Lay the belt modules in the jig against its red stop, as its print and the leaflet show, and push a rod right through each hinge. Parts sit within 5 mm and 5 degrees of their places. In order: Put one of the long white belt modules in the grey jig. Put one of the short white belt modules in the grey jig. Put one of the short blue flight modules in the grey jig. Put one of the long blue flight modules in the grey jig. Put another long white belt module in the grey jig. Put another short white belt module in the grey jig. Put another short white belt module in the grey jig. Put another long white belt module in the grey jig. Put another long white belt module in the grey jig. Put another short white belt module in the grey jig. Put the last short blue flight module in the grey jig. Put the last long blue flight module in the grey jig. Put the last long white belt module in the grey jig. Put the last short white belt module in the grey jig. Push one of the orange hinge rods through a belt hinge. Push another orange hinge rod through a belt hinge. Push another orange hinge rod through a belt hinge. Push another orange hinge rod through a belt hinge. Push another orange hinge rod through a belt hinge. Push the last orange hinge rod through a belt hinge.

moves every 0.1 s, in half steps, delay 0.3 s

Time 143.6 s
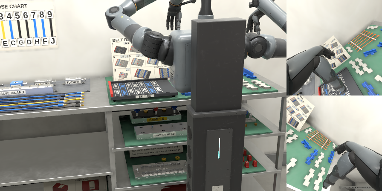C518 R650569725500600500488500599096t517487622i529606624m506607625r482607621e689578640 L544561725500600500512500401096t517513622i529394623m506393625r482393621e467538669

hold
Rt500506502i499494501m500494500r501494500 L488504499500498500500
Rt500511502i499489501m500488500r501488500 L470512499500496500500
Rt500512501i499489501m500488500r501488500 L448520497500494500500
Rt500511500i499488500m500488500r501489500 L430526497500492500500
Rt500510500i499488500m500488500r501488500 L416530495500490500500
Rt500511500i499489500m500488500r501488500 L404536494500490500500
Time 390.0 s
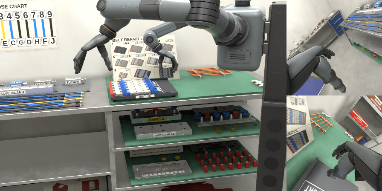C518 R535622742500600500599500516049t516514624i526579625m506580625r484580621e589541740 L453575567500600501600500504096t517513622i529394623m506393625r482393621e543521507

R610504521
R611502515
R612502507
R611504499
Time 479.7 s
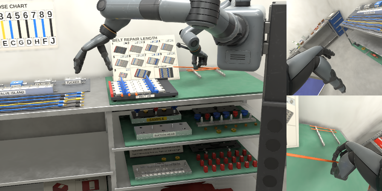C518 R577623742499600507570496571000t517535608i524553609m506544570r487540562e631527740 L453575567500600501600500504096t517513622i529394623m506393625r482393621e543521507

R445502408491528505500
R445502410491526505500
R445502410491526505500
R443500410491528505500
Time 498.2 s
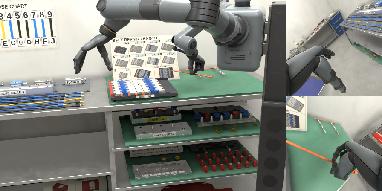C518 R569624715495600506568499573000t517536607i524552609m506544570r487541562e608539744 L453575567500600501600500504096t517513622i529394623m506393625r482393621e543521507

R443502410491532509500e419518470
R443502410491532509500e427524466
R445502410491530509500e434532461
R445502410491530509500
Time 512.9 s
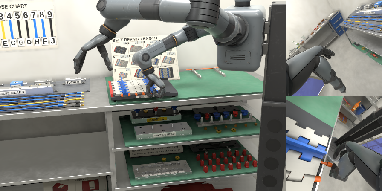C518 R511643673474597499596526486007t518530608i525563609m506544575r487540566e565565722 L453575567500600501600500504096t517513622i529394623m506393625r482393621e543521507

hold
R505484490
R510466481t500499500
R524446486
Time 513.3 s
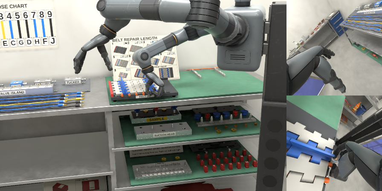C518 R510642679474597499596526486007t517530608i525563609m506544575r487540566e566564723 L453575567500600501600500504096t517513622i529394623m506393625r482393621e543521507

R540436502500498500500t500502500i500497500
R553442534500492498500t500502499i500498499m500500499
R560460564501484494500t500502500i500498500m500500499
R562480585503476492500i500498499
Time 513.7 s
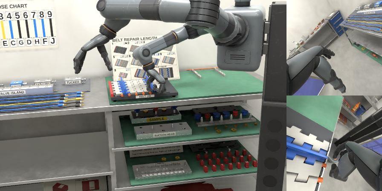C518 R512636677474597499596526486008t517530608i525563609m506544575r487540566e567561725 L453575567500600501600500504096t517513622i529394623m506393625r482393621e543521507

R559496594503472490500t500502499i500497499m500500497r500500498
R556502598503472490500t500499500i500499500m500500501r500500501
R554500596505472490500t500500501i500501501r500500501
R555500594505472490500t500499501
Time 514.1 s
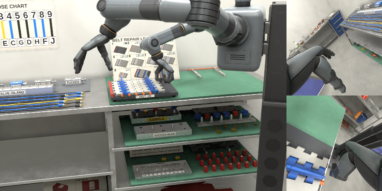C518 R525626689476597498597524497004t518531607i525561609m506544574r487540566e579554735 L453575567500600501600500504096t517513622i529394623m506393625r482393621e543521507

R556500596507474491500
R556502596507474493500
R556500596507472493500
R556500596507472493500
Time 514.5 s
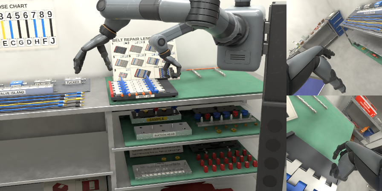C518 R535627707483598496597518516004t517532608i525560609m506544575r487540567e592547741 L453575567500600501600500504096t517513622i529394623m506393625r482393621e543521507

R556500596507472493500
R556500596509472493500
R557500594509472495500
R557500594509472495500
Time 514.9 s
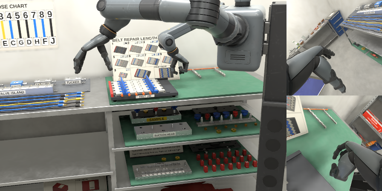C518 R550627731490599497591511539004t518531608i525561609m506544575r487540567e606541744 L453575567500600501600500504096t517513622i529394623m506393625r482393621e543521507

R555500594509472495500
R557500594509472495500
R557500594511472495500
R556500596510472497500
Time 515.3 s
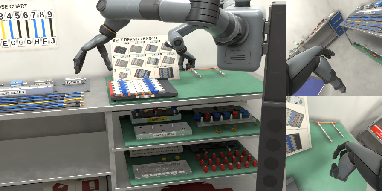C518 R562627752494600501581504558004t518531608i525561609m506544575r487540567e619534743 L453575567500600501600500504096t517513622i529394623m506393625r482393621e543521507

R556498596510472497500
R559498594510472497500
R559500594510472497500
R557500594508472499500
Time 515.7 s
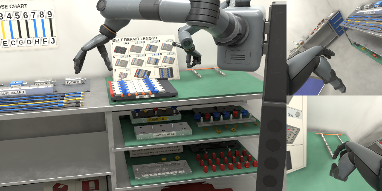C518 R574627773497600506567498574004t518531608i525561609m506544575r487540567e630528741 L453575567500600501600500504096t517513622i529394623m506393625r482393621e543521507

R557500594510472499500
R558500596510472499500
R559500594510470501500
R557500594510470503500
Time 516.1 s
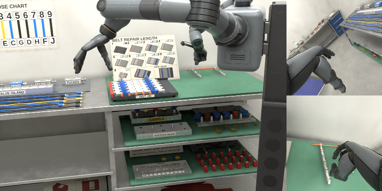C518 R587627794497599512550491586004t518531608i525561609m506544575r487540567e637524738 L453575567500600501600500504096t517513622i529394623m506393625r482393621e543521507

R555504590510474501500
R546514579508478501500
R536528562506482503500
R520538538504488502500
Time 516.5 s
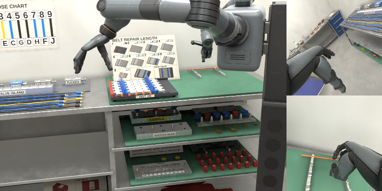C518 R598628812494598517532486594004t518531608i525561609m506544575r487540567e639523736 L453575567500600501600500504096t517513622i529394623m506393625r482393621e543521507

R506538517
R498524504502500502500
hold
R498502498
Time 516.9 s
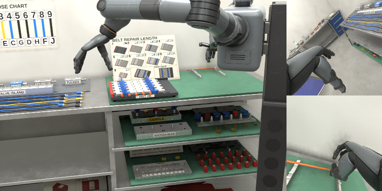C518 R608633829491597520515481597004t518531608i525561609m506544575r487540567e636528739 L453575567500600501600500504096t517513622i529394623m506393625r482393621e543521507

hold
R500504500
R500514500
R500526500e483514508
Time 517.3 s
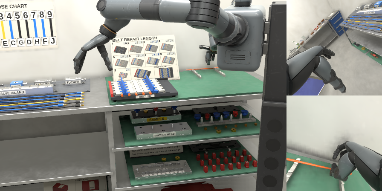C518 R608636829490597521515480597004t518531608i525561609m506544575r487540567e635531740 L453575567500600501600500504096t517513622i529394623m506393625r482393621e543521507

R500536500
R498538500
R502534498
R500522500
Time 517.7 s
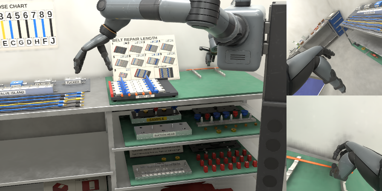C518 R608638829490597521515481597004t518531608i525561609m506544575r487540567e634532741 L453575567500600501600500504096t517513622i529394623m506393625r482393621e543521507

R500512500
hold
hold
Rt500503500i500497500
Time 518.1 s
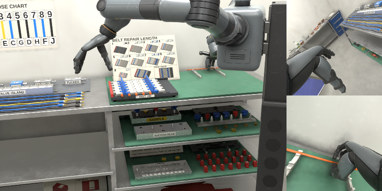C518 R608646829490597521515481597004t518531608i525561609m506544575r487540567e631537742 L453575567500600501600500504096t517513622i529394623m506393625r482393621e543521507

Rt500506500i500495500
Ri500495500
Ri500495500
Rt500498500i500495500
Rt500499499i500499499
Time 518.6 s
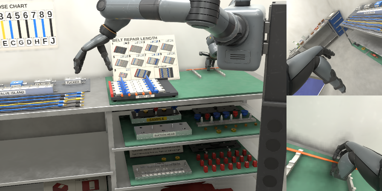C518 R608646829490597521515480597001t518534608i525558609m506544575r487540567e630538742 L453575567500600501600500504096t517513622i529394623m506393625r482393621e543521507

Rt500501498i500499498m500500498r500500498
R500494500t500504499i500499499m500500497r500500497
R500486500
R500478500i500498500m500500497r500500498
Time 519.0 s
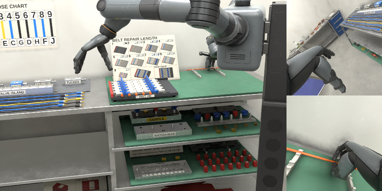C518 R608646829490597521516480597000t517534608i524553609m506544575r487540567e630538742 L453575567500600501600500504096t517513622i529394623m506393625r482393621e543521507

R500476500r500501498
R500476500m500500498
R502478500i500498499
R500486500
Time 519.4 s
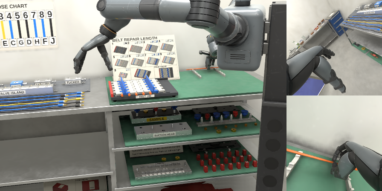C518 R608644829490597521516480597000t517536608i524553609m506544572r487540564e631536742 L453575567500600501600500504096t517513622i529394623m506393625r482393621e543521507

hold
hold
hold
R502480500
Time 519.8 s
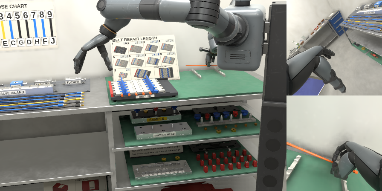C518 R608639829490597521516480597000t517536608i524553609m506544570r487541563e633533741 L453575567500600501600500504096t517513622i529394623m506393625r482393621e543521507

R502458498
R499438490500502500500
R496432478498504500500
R493444447496512500500
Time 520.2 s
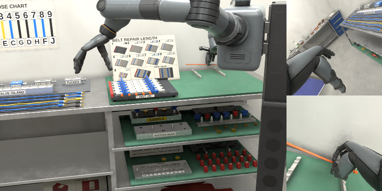C518 R608636830490597521516480597000t517536608i524552609m506544570r487541563e634532741 L453575567500600501600500504096t517513622i529394623m506393625r482393621e543521507

R489468414494518499500
R486486398492520501500
R485496394490522501500
R485502390490524501500e522484480
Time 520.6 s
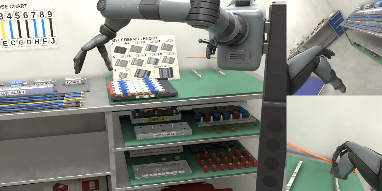C518 R607625824491597521520481596000t517536608i524552609m506544570r487541563e641522736 L453575567500600501600500504096t517513622i529394623m506393625r482393621e543521507

R485504390492524501500
R483504392492522501500
R481504391490522501500
R477504393490524503500
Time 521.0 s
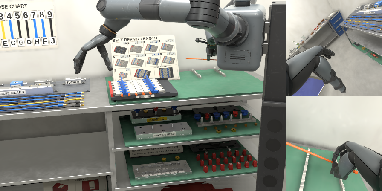C518 R604623798494599516538488592000t517536608i524552609m506544570r487541563e646515730 L453575567500600501600500504096t517513622i529394623m506393625r482393621e543521507

R475504393492524503500
R471504394492524501500
R466504396492524503500
R460504397492524503500
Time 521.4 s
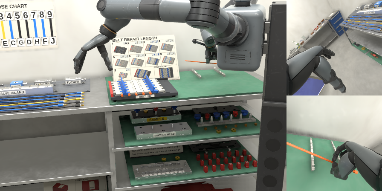C518 R599623774494599511553493585000t517536608i524552609m506544570r487541563e648513728 L453575567500600501600500504096t517513622i529394623m506393625r482393621e543521507

R458502399492524503500
R454504399492522503500
R452504401491522505500
R450502402491522505500
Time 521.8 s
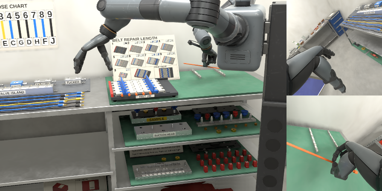C518 R592623751494600507567499574000t517536608i524552609m506544570r487541563e644516732 L453575567500600501600500504096t517513622i529394623m506393625r482393621e543521507

R448502404493522505500
R445504406493522505500e421548528
R447504406493524505500e413546521
R446502404493524505500
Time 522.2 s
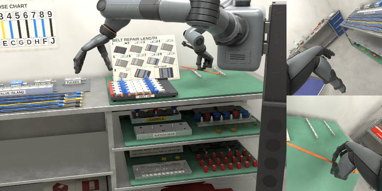C518 R581623730491600503578505562000t517536608i524552609m506544570r487541563e634525739 L453575567500600501600500504096t517513622i529394623m506393625r482393621e543521507

R448502404493522505500
R447502406493522505500
R447502406493522507500
R448500404495522508500
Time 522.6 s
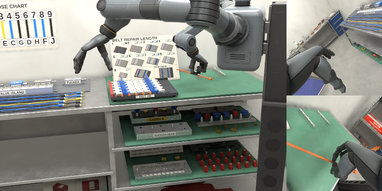C518 R570624709488599501588510547000t517536608i524552609m506544570r487541563e615536744 L453575567500600501600500504096t517513622i529394623m506393625r482393621e543521507

R448500404495522508500
R446502404495522508500e413540467
R447502406495522508500
R449502406495522508500
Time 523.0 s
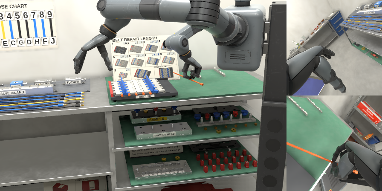C518 R560624691484599500593515533000t517536608i524552609m506544570r487541563e596547742 L453575567500600501600500504096t517513622i529394623m506393625r482393621e543521507

R449502406495522508500
R448502404495522508500
R445504406497520508500
R440518417497518508500
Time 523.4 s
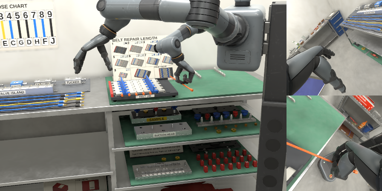C518 R548624670479598501596521517000t517536608i524552609m506544570r487541563e577556733 L453575567500600501600500504096t517513622i529394623m506393625r482393621e543521507

R436536435497514508500
R442550462497508506500
R451556485
R462550498500500502500
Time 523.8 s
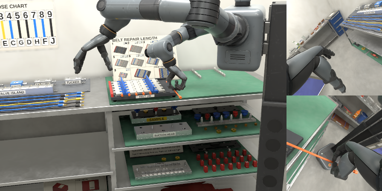C518 R534627648474597503597526500000t517536608i524552609m506544570r487541563e562563720 L453575567500600501600500504096t517513622i529394623m506393625r482393621e543521507

R472536503
R486518503
R496506502
hold
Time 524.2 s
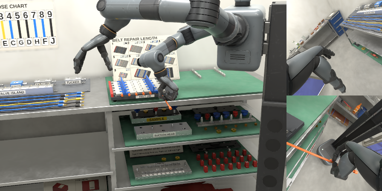C518 R524638644473596503596527497000t517536608i524552609m506544570r487541563e557568711 L453575567500600501600500504096t517513622i529394623m506393625r482393621e543521507

hold
R501500508498502500500
R499500514494502499500
R498500516
R498500518
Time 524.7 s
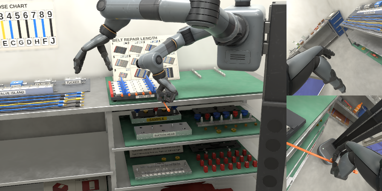C518 R522639644473596503596527497000t517536608i524552609m506544570r487541563e557568710 L453575567500600501600500504096t517513622i529394623m506393625r482393621e543521507

R496500516
R496500518
R496500520
R498500522
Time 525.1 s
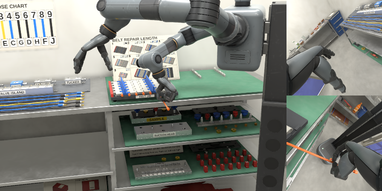C518 R522640647473596501596527496000t517536608i524552609m506544570r487541563e559568713 L453575567500600501600500504096t517513622i529394623m506393625r482393621e543521507

R499500514
hold
R500498500
hold
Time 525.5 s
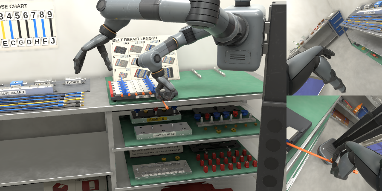C518 R521640652473596501596527496000t517536608i524552609m506544570r487541563e560568715 L453575567500600501600500504096t517513622i529394623m506393625r482393621e543521507

R500500502i500498499
R499500512t501503499i500497498m500500499r500500499
R495500526
R494500540m500500498r500500498
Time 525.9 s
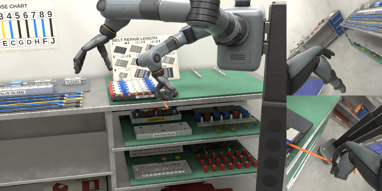C518 R521639652473596501596527496000t517536608i524552609m506544570r487541563e560567715 L453575567500600501600500504096t517513622i529394623m506393625r482393621e543521507

R493500550
R492500557
R491500563
R489500563
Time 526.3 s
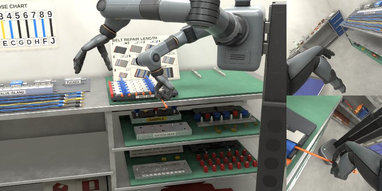C518 R520640657473596501596527496000t517536608i524552608m506544569r487541561e562567718 L453575567500600501600500504096t517513622i529394623m506393625r482393621e543521507

R490500557
R493502548i500499500
R494502536t500502499i500499500
R498500520t500500499i500502501m500500501r500500501
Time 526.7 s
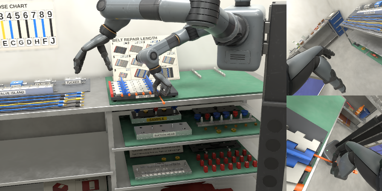C518 R518640670473596501596527496000t517537608i524551608m506544568r487541560e567564724 L453575567500600501600500504096t517513622i529394623m506393625r482393621e543521507

R499500506t500495500i501508502m500500505r500499504
Rt500492501i501512502m500500506r500500506
Rt500493500i501511501m500500506r500500505
Rm500500503r500500503
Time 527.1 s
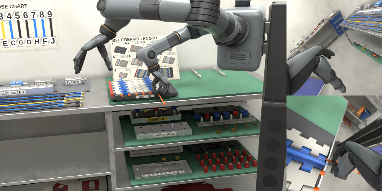C518 R517640678473596501596527496000t517538607i524550607m506544568r487541561e569563726 L453575567500600501600500504096t517513622i529394623m506393625r482393621e543521507

Rt500498500i500502500
hold
R500500496
R502500480
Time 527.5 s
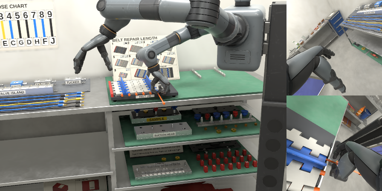C518 R517640678473596501596527496005t517531607i525562609m506544574r487541566e569563726 L453575567500600501600500504096t517513622i529394623m506393625r482393621e543521507

R506500462
R508502441
R510502423
R512502407
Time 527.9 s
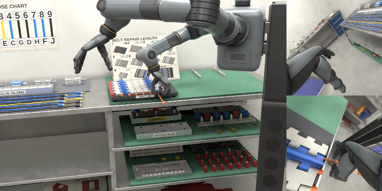C518 R517640677473596501596527496007t517530608i525563609m506544575r487540567e569563726 L453575567500600501600500504096t517513622i529394623m506393625r482393621e543521507

R514502401
R513502411
R509502429
R506500458
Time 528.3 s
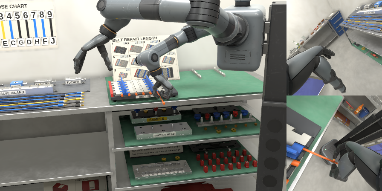C518 R519640661473596501596527496007t517530608i525563609m506544575r487540567e563566719 L453575567500600501600500504096t517513622i529394623m506393625r482393621e543521507

hold
hold
hold
hold
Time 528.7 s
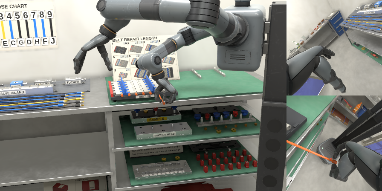C518 R521640645473596501596527496007t517530608i525563609m506544575r487540567e557569710 L453575566500600501600500504096t517513622i529394623m506393625r482393621e543521507

hold
R500502518
R500504540
R500506560
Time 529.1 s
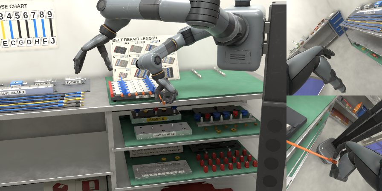C518 R521640645473596501596527496007t517530608i525563609m506544575r487540567e558569711 L453575567500600501600500504096t517513622i529394623m506393625r482393621e543521507

R501506572
R500506578
R498506574
R498504560
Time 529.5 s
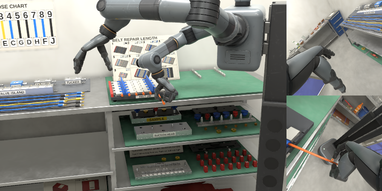C518 R521641653473596501596527496007t517530608i525563609m506544575r487540567e561568715 L453575567500600501600500504096t517513622i529394623m506393625r482393621e543521507

R497502548
R495502546
R495500548
R496498544
